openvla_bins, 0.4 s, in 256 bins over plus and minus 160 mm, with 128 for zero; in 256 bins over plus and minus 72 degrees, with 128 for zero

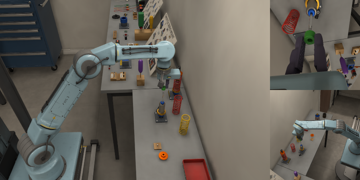R 129 -20 1049, 2 75 67, -100 3 -1, 18. Camera 918, -1 -74 -67

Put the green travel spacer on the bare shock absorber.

129 136 136 128 128 128 0
